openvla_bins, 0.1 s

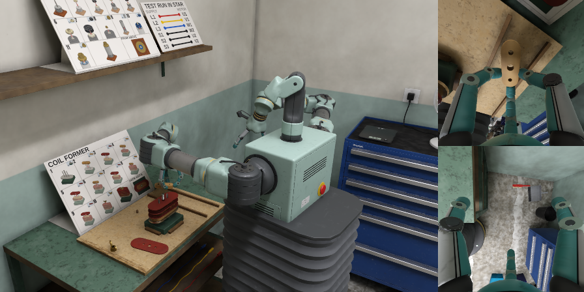R 142 -20 1781, -22 70 68, 84 -23 50, 142, tips 0 -82 147, 71 41 147, -71 41 147. L -212 164 1662, -1 92 39, -46 -35 82, 29, tips 0 22 146, 21 -13 146, -19 -11 146. Camera 878, 1 -92 -39

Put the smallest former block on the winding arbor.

128 128 128 128 128 128 255 128 128 128 128 128 128 128 128 128 130 121 110 128 109 120 27 128 128 128 128 128 128 128 128 128
